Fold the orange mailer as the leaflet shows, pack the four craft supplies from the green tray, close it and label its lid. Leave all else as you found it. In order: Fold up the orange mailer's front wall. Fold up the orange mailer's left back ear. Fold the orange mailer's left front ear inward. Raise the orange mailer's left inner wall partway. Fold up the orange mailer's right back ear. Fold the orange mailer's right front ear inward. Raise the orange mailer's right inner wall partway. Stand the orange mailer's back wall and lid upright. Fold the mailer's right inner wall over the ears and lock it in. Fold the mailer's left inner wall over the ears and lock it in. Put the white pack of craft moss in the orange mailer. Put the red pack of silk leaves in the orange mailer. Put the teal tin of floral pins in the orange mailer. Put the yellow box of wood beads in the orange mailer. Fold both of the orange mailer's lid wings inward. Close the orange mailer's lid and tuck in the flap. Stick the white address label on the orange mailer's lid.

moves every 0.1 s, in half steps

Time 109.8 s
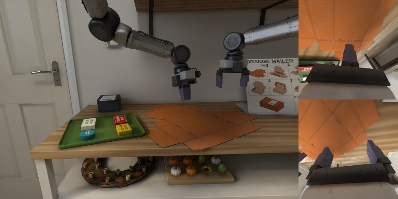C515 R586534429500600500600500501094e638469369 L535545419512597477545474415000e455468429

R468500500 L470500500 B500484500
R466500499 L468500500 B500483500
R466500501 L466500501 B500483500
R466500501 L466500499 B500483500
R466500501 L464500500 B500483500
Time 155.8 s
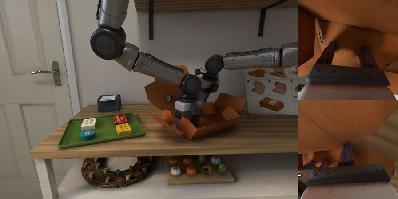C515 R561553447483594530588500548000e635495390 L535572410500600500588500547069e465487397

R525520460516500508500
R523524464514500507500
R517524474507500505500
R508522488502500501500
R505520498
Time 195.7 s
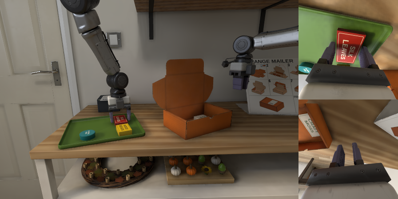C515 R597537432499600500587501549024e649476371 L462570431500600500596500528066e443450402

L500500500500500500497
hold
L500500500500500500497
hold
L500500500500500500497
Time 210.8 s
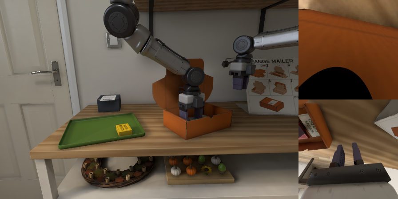C515 R596537432499600500587501549024e649476371 L540566414500600500590500544063e476469401

hold
hold
L500478500
L501450498
L501420498e459476520
L494406492500502500514e450470521
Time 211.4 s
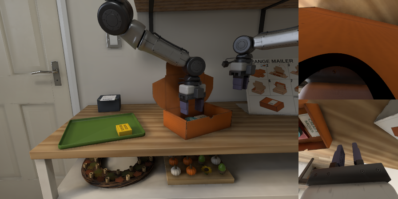C515 R597537431499600500587501549024e649476371 L540554414501600500590500544063e471467402

L469414481500504500500e433468508
L437436463500504500500e419468491
L410466449499504502500e410468473
L400490446500504500500e412468461
L396502445500504500500e414466455
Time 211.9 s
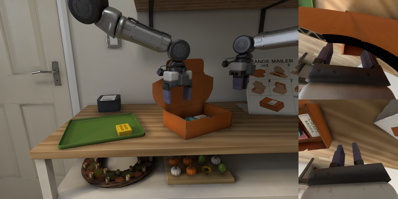C515 R597537432499600500587501549024e649476371 L521542403501600500591499541077e451458399

L393504450500504500500e418460456
L390508464500504500500e423454460
L386512479500504500500e432452465
L387516501499504502500
L388518518499506502500
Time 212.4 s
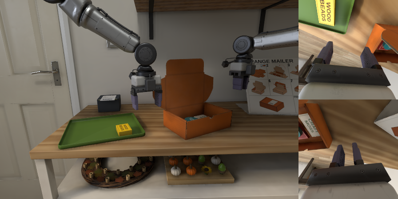C515 R596537431499600500587501549024e649476371 L492545397500600500593500537077e432447389

L393518526
L398518524500504500500e468458495
L419514520
L443510516500502500500
L472506507
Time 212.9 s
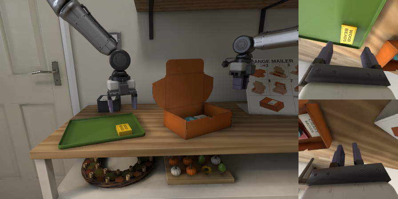C515 R596537431499600500587501549024e649475371 L471549403500600500594500535077e424438387

hold
hold
hold
hold
L501538503500500500497
L503574503500500500496
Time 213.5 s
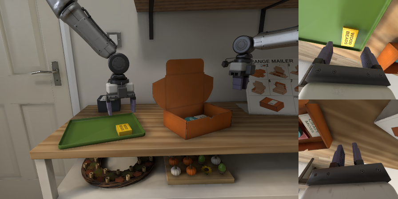C515 R596537432499600500587501549024e649475371 L470554403500600500594500535077e425439388

L506582502
L501566503
L499548502500500500497
L500536500e524522510
L500524500500500500497
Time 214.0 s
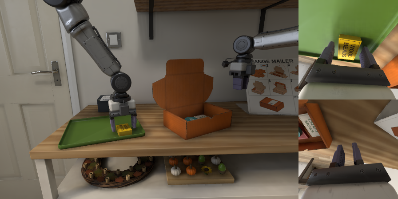C515 R597537431499600500587501549024e649475371 L471569403500600500594500534067e435450389

L499516502
L500508500
hold
hold
L500500500500500500497
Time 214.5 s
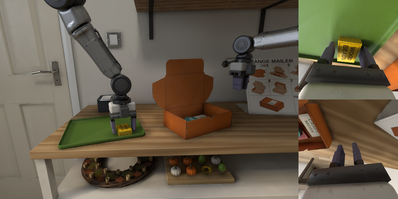C515 R596537432499600500587501549024e649476371 L471570403500600500594500535064e436451390

L500500500
L500500500500500500497
hold
L500500500500500500497
hold
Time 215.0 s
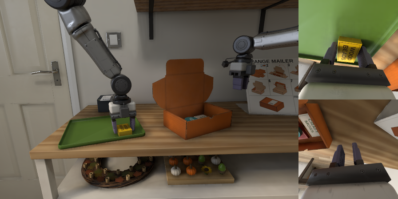C515 R597537432499600500587501549024e649476371 L471570403500600500594500535058e436451390

L500500500500500500497
hold
L500500500500500500497
hold
L500500500500500500497
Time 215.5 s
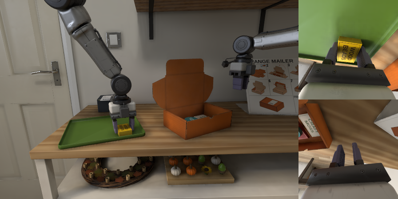C515 R597537432499600500587501549024e649476371 L471570403500600500594500535050e436451390

hold
L500500500500500500497
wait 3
L500484500
L500466500
L497442501
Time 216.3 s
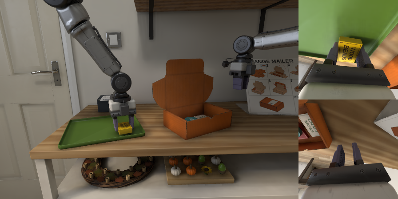C515 R597537432499600500587501549024e649476371 L471567403500600500594500535049e434449390

L503424499
L519408494
L542408489500498500500e468460495
L574432482500496500500e494490504
L600462476e522524510
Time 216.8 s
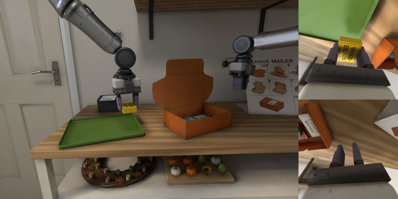C515 R596537432499600500587501549024e649476371 L478546401500600500593500536049e425439388

L617486475500496500500e543548515
L619498482500496500500e557558518
L618502497e567560526
L617502511500498500500e574556530
L611502528500496500500e579550536
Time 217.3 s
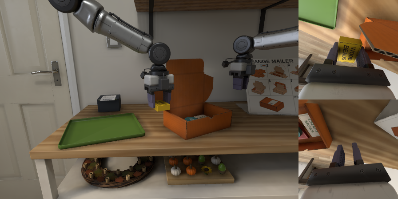C515 R597537431499600500587501549024e649476371 L509545399500600500592500538049e441454394

L609502540499496497500e584542540
L607502550501496498500e587536543
L604500553500496500500e589530542
L604500555e592526539
L604500555500498500500e596520536
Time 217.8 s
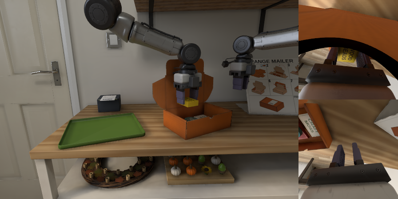C515 R597537432499600500587501549024e649476371 L537545411500600500591500542049e464463404

L601500550500496500500e595516531
L594500548e590510527
L573500538e572506519
L552498527501498498500e551502512
L525500513
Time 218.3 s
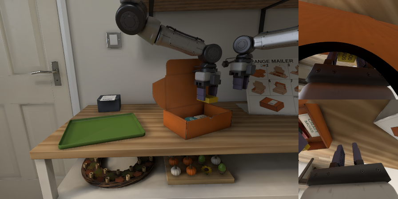C515 R597537432499600500587501549024e649475371 L558545422500600500590500544049e484465410

L507500505
L500500500
hold
L500506500
L497538503
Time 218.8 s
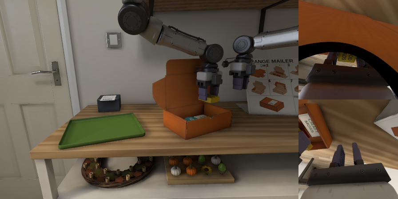C515 R596537432499600500587501549024e649475371 L559545423501600500590499544049e486465410

L494572504500502500500
L496578501
L497562501
L497544501e524508492
L499530502e518504498
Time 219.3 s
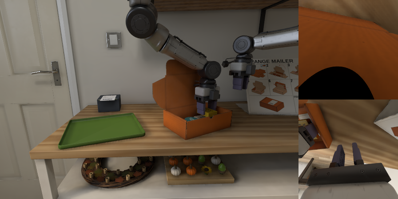C515 R597537431499600500587501549024e649475371 L558562423501600500590500543049e493469406

L500520500
L501514498500500500509
hold
hold
hold
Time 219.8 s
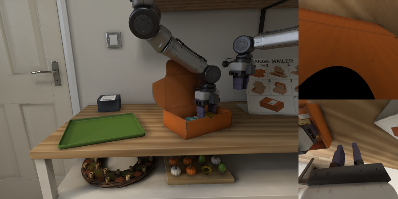C515 R596537432499600500587501549024e649476371 L558565423501600500590499543049e495470405

hold
hold
hold
hold
R494492504501488503500 L500482500
R487484508502476507500 L500460500
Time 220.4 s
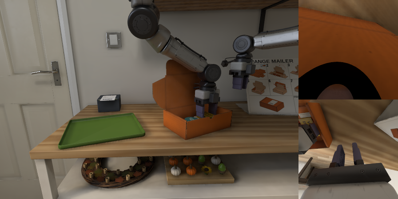C515 R596536432498600500585502553024e650475371 L558563423501600500590499543058e494470405

R483478513502468511500 L502432501
R481476512502464513500 L499412497e455478527
R479474512502462513500 L482404490e440474526
R478474514502460511500 L462410482e428474517
R477476511502460513500 L438432472502508501500e413474506
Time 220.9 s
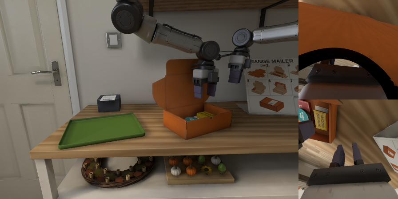C515 R591530435487599499562509578024e653473377 L553540421501600500590499543058e480464410

R478474514502462513520 L420452468505520498497e405470499
R478474514502462513500 L416466468510536495500
R478474514502462513500 L419470470513552492500
R480478514500462511500 L423470471516560491500
R480480516500462511500 L423470471516562491497e412446492
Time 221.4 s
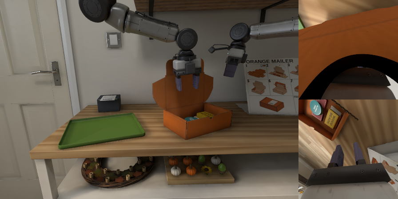C515 R585524439477597494530513595035e655470385 L533531413509599510600490503052e455455409

R476482519502462513500 L423470471518562491500e414442491
R478484522502462513500 L425472472518562491497e416438485
R479488522502462513500 L426472470516560491500e419436478
R479490524502462513500 L424470474516560491497e421432472
R481496525502462513500 L424472480516560491500e425428472
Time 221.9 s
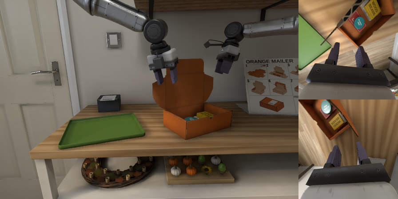C515 R579520445469594486494513599044e653467394 L513523405525595516584487448046e434438404

R481498525502462513500 L425474491516560491500e434422477
R480500527502462511500 L435482522516560491500e451428487
R482500528502462511500 L451492550516558491500e471444498
R485502524500466511500 L469500557513548492500e487462508
R488500521501472509500 L482502547510536495497e497476514
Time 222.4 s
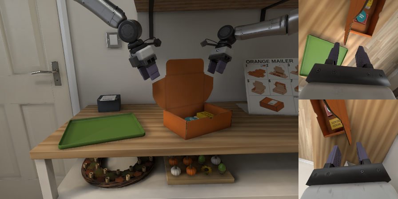C515 R575520451465591476461509592044e647465404 L499520413540591513548491413046e422422402

R492500512501484504500 L491502526505520498497
R497500503499494502500 L497500509503508499497
L501500498500500500497
hold
hold
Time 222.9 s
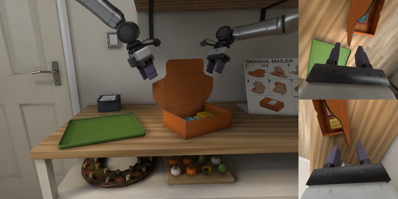C515 R574520452465590474456508590044e646464406 L499520416541590512544492410043e423420403

hold
R491530490502500501497 L516530502502502501497
R483558483504500501500 L532556505504502501500
R482562479 L533560503502502501497
R485542488504500501500 L521544505502500501500
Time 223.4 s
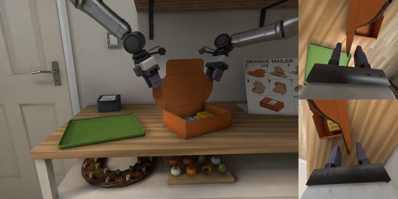C515 R571530449464590476456507590041e642467404 L504530416541591513542494410037e428429405

R485528495504500501497 L512530508502500501497
R491520495 L509522503502500501500
R496512499500500500497 L506510502502500501497
R498504499
R500500500500500500497 L498500499500500500497
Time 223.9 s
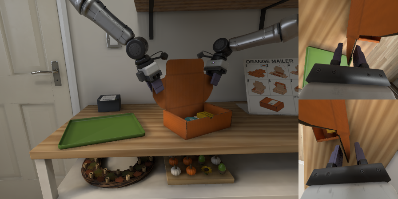C515 R569534448464590477456506590032e640468403 L506534417540591514542495410028e431433405

hold
R502500501500500500497 L500500500500500500497
R500500500
R500500500500500500497 L500500500500500500497
hold
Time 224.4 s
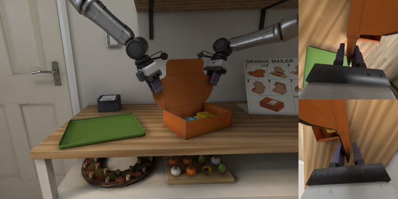C515 R569534448464590477456506590026e640468403 L506534417540591514542495410022e431433405

R500500500500500500497 L500500500500500500497
hold
R500500500500500500497 L500500500500500500497
hold
R500500500500500500497 L500500500500500500497
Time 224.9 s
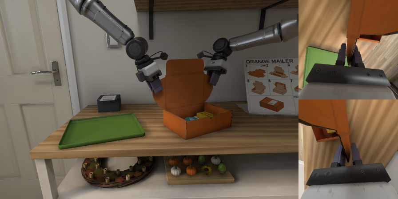C515 R569534448464590477456506590017e640468403 L506534417540591514542495410013e431433405

hold
R500500500500500500497 L500500500500500500497
hold
R500500500500500500497 L500500500500500500497
hold
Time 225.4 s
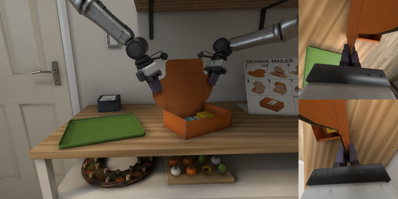C515 R569534448464590477456506590011e640468403 L506534417540591514542495410004e431433405

R500500500500500500497 L500500500500500500497
hold
R500500500500500500497
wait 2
L500500500500500500506
hold
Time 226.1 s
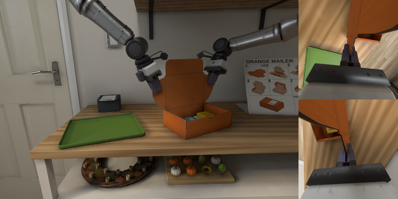C515 R569534448464590477456505590003e640468403 L506534417540591514543495410002e431433405

R500500500500500500506
hold
hold
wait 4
R502500494501518498500 L505500493499482502500
R505498487501538498500 L508500488499462502500
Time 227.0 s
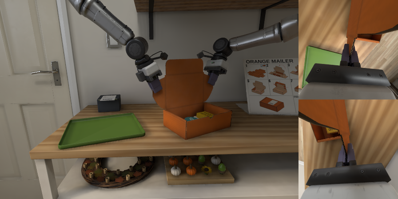C515 R570534449463590479460505592003e641469401 L506534417539591516546495412002e430434403

R506500477503554499500 L511500481499446502500
R503500478503560499500 L514498484501440503506e502546441
R502500477504564499500 L516500484503436503500e512550449
R502500475506564502500 L520500484505434504500e521554452
R501502473508564503500 L523502483507434505500e531558454
